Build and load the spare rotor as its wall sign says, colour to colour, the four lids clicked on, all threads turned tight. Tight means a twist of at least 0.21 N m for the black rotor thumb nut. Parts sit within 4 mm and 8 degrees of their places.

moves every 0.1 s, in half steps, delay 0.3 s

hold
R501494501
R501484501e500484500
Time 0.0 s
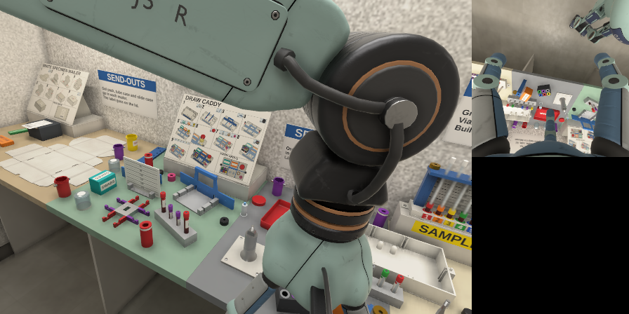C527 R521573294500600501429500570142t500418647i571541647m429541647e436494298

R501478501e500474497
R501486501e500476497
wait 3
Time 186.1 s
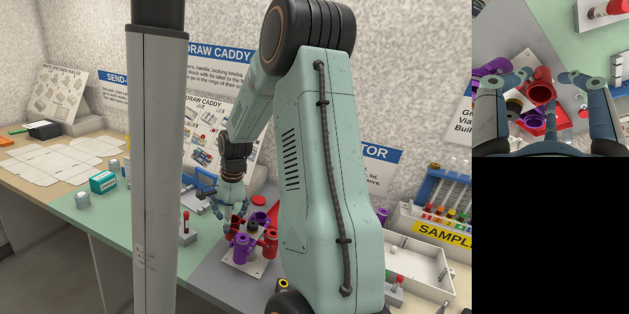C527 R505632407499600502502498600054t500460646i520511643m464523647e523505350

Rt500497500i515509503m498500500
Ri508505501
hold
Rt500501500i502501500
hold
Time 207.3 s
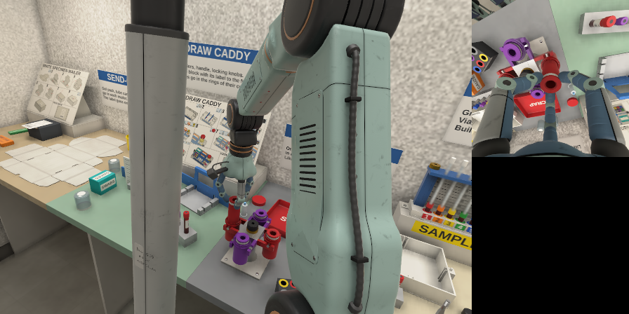C527 R510611405499600501481499598028t500478646i520512646m481511646e528497337

R500512500
R500526500
R500540500
R500546500
R500544500
R500540500
R500530500
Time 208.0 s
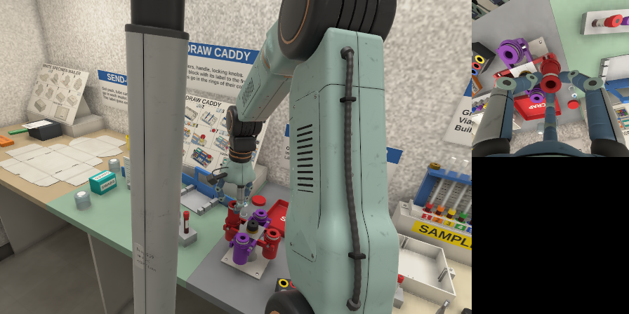C527 R510617405499600500481499598028t500478646i520512646m481511646e527499340

R499520498t500508497i490495496m510494496
R499510498t500503499i496498499m503498499
R499508498t500499500i501501500m499501501
Rt500497500i503502500m497502501
Rt500495500i504503500m495503501
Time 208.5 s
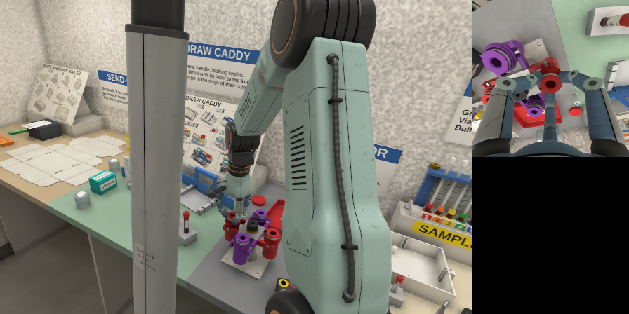C527 R510625405499600501481499598029t500478646i520512646m481510646e526502345

Rt500494500i505503500m492505501
Ri503502500m491506502
Rt500498500m495504501
Rm499501500
hold
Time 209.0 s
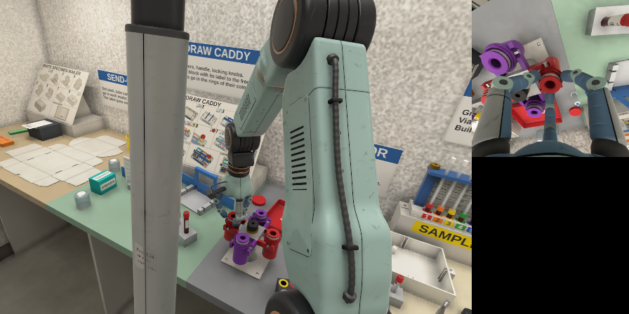C527 R510626405499600501481499598038t500472647i524514646m478512646e526502345

hold
hold
hold
R496488502
R487474506
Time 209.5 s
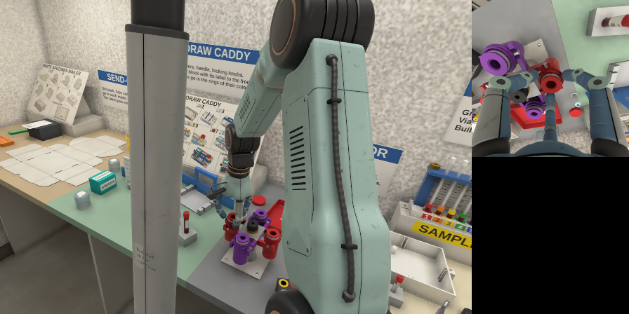C527 R510626404499600501481499598044t500470647i526515646m473516647e526502346

R463466520500502500500
R438468533t500505500i496497500m504497500
R420478542500504500500
R413488545500504500500t500505500m504498500
R409496547500504500500t500504500i496498500m505498500
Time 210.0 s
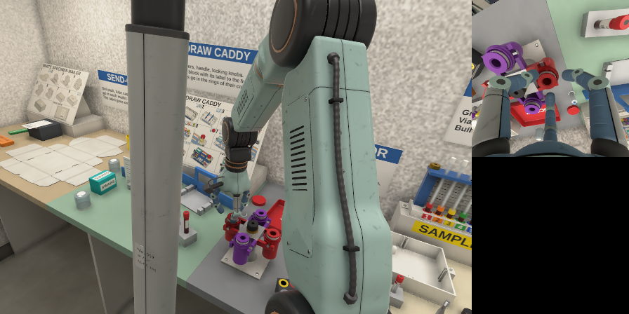C527 R506622406499600501481499598044t500470647i526515646m473515647e525501344

R411500546500504500500t500502499i497499499m503498499
R413500545t500506498i493496497m508496497
R409500547501504502500t500502499i498499499m502499499
R409502547501504502500t500505499i495497498m506497498
R413504545500504500500t500497501i503502502m497501502
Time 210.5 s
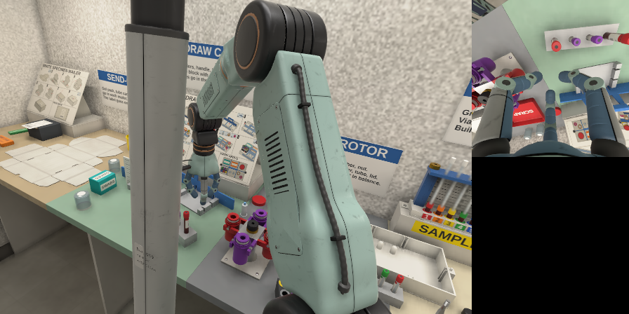C527 R484619419500600500485500599031t500477646i520512646m479512646e514509352

R416510543500504500500t500501500i498499500m502498500
R422516541503504501500t500497501i503501502m497502502
R445522528m498501501
R471522513t500498501i502501501
R491512504
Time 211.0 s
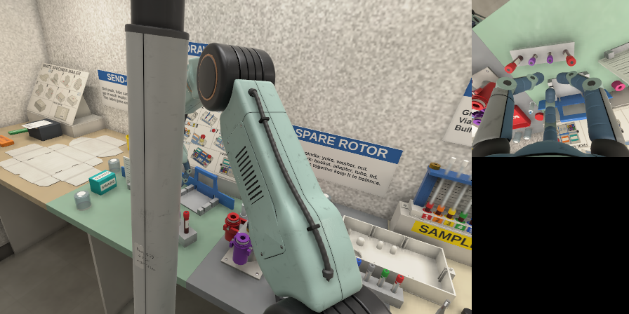C527 R460619431500600499488501599025t500479646i518510645m483510646e500524362

hold
R500500500
hold
R500502500
R498512501
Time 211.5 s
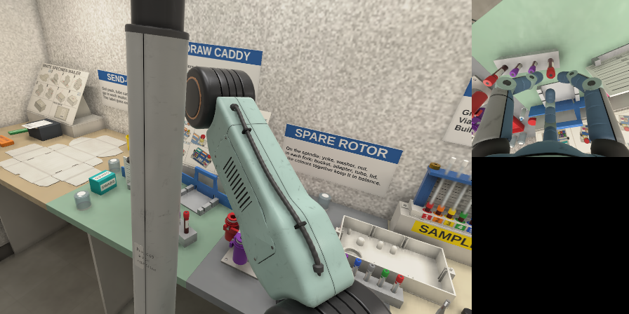C527 R452623435500600500489500599028t500478647i519511646m481511647e494531365

R498522501498500501500
R498534501
R499538503
R500534500
R500524500
R500510500
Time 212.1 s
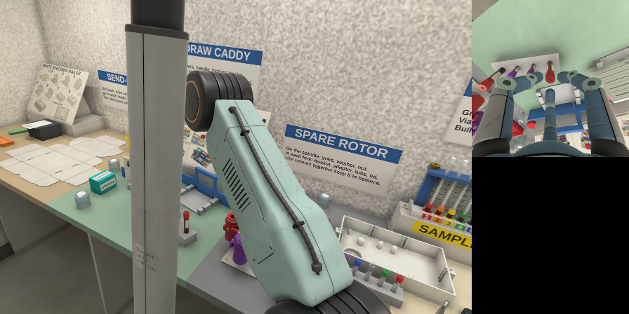C527 R451628435500600500489500599028t500478647i519511646m481511647e494533367

hold
Rt500505500i496498500m504498500
hold
Rt500505500i496498500m504498500
Rt500505500i496498500m505497500
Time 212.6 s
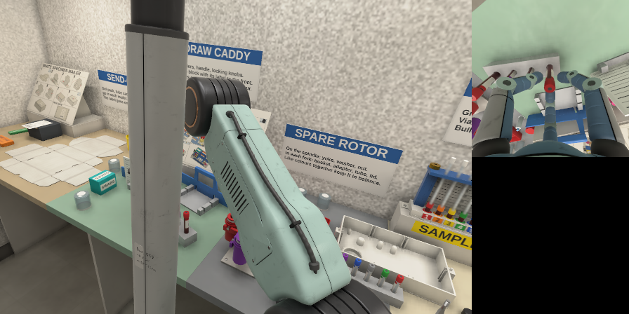C527 R451633435500600500489500599028t500478647i519511646m481511647e493536368

Rt500505500i496498500
Rt500505500i496498500m505497500
Rt500502499i498498499m503498499
R500502500t500505497i493496496m508495495
Rt500509495i488493493m512493492
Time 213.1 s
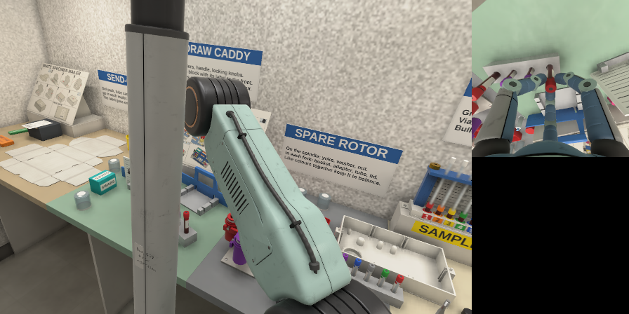C527 R451633435500600500489500599016t500485647i514508647m486508647e493536368

Rt500510495i488493493m513493492
Rm512493493
hold
hold
R500484500
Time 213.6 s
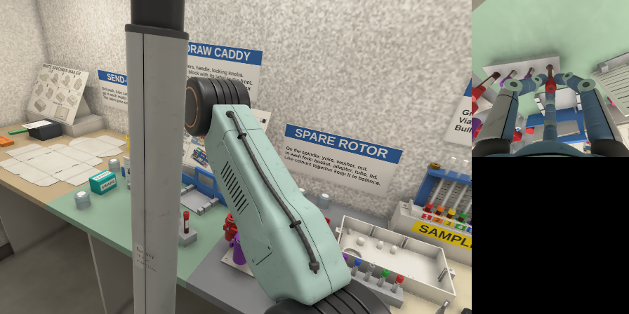C527 R451633435500600500489500599013t500486646i513507646m488507646e493536368

R500466500
R500446500
R500430500
R504412498
R509402496
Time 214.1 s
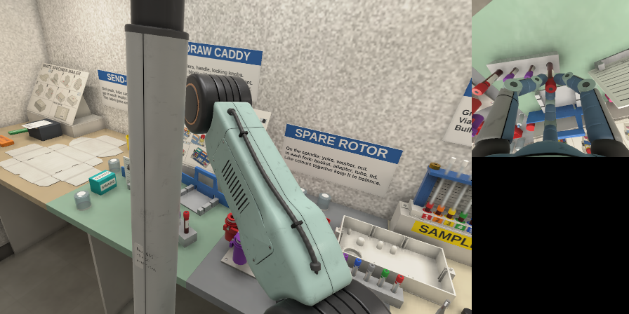C527 R451628435500600500489500599013t500486646i513507646m488507646e494534367

R526402486
R544414477499502498500
R566436467
R582458458
R589480454
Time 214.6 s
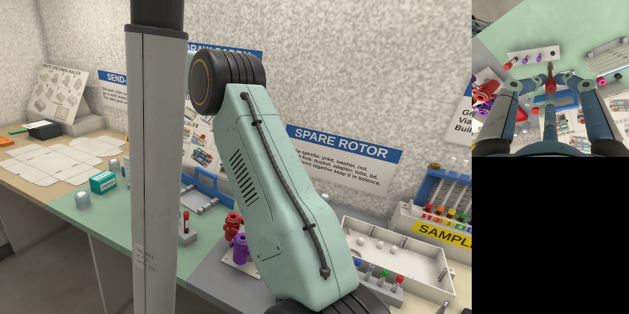C527 R454606434499600500489500599013t500486646i513507646m488507646e498524361

R591494453
R593500453
R593498453
R593498453
R593500453
